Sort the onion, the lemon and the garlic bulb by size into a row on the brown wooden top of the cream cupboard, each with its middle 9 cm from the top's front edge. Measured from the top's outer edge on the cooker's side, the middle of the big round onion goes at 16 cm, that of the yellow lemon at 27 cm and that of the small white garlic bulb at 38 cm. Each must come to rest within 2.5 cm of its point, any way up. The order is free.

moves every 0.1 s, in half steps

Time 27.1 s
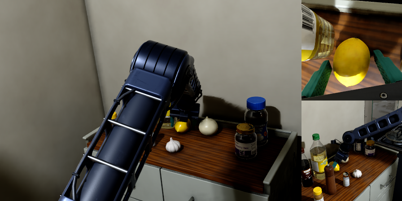C521 R516655570490587548597519487074e501553430

hold
hold
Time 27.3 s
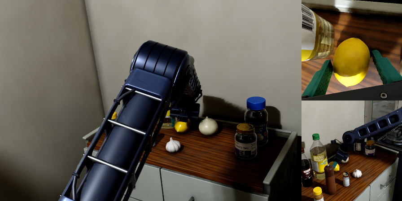C521 R516655570489587548597519487061e501553430

hold
hold
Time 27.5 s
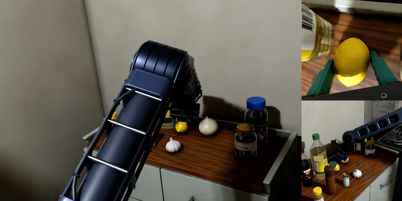C521 R516655570489587548597519487058e501553430

R500496500
R500486500
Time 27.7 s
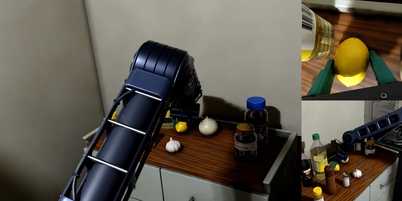C521 R516655570489587548597519487057e501553430

R500472498
R502450490
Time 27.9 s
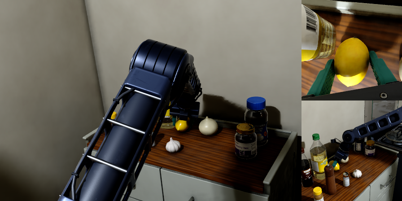C521 R516653570490587548597519487057e501552429

R502436482
R504438476
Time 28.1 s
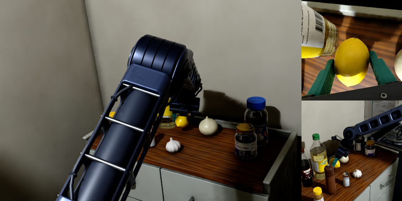C521 R516649569490587548597519487057e500549427

R502452476
R502472484
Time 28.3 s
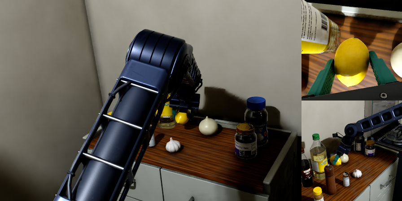C521 R516644566490587548597519487057e500546425

hold
hold
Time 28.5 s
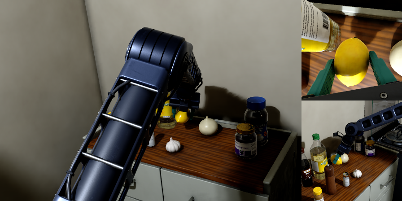C521 R516643566489587548597519487057e500545424

hold
R504500486500502500500
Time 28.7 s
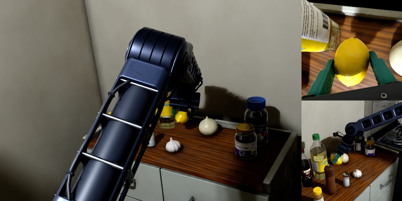C521 R516643566489587548597519487057e500545424

R506500470500504500500
R513500440500512500500
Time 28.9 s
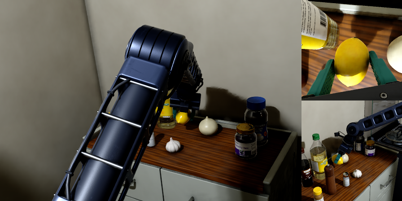C521 R517643563490587548597519486057e500543423

R517502414500518500500
R523500390500526500500
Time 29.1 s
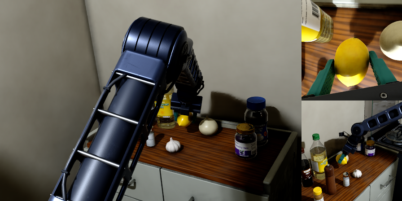C521 R518643558492587549597519482057e500538418

R527502376500532500500
R529504370498534500500
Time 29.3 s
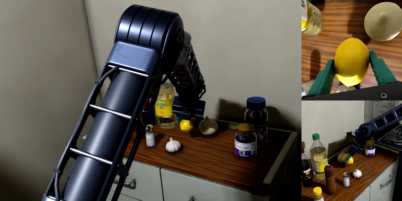C521 R521643545498587550594519472057e498531412

R527506370498534500500
R527514372498530500500
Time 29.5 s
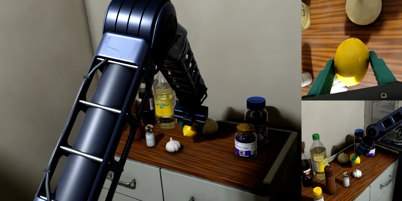C521 R523644535502587549591519463057e495525406

R525522380500526500500
R521538402
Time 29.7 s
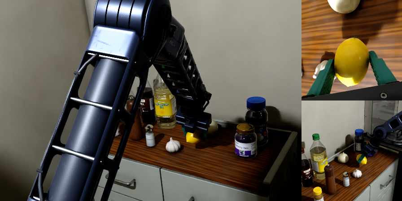C521 R525646525506587549588519456057e492520401

R515546428
R508548458498502500500
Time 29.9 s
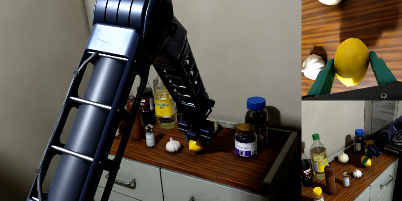C521 R526650519507587549587519454057e493519399

R502540482
R500528494
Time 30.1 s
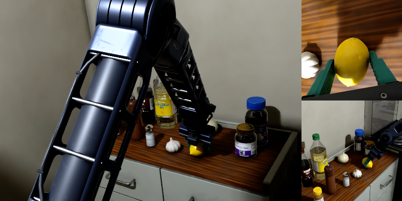C521 R527653518507587548587519454057e494519399

R500518498500500500514
R500508500
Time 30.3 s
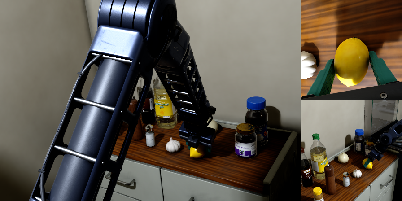C521 R527655517507587548587519454057e495520400

hold
hold
hold
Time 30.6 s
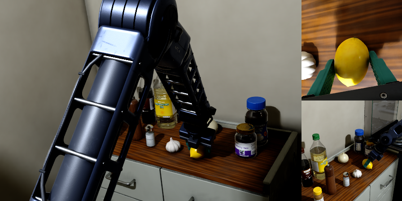C521 R527655518507587549587519454057e495520400

hold
hold
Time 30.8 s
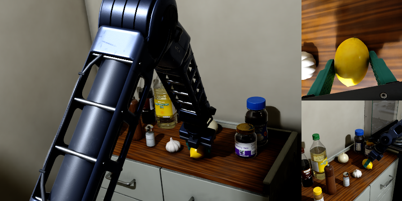C521 R527655518507587549587519454057e495520400

hold
hold
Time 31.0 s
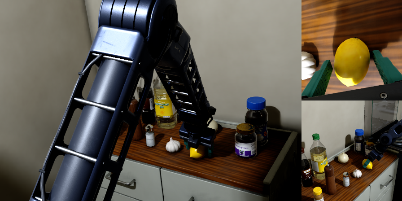C521 R527655518507587549587519454071e495520400

hold
R502488498
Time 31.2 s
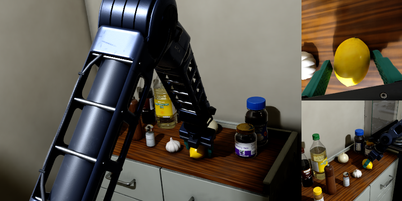C521 R527655518507587549587519454071e495520400

R504476500
R510456512
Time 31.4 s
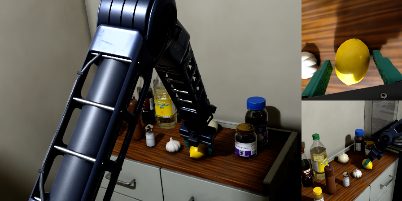C521 R527653518507587549587519454071e495520399

R514444530498502498510
R517442558492504496500
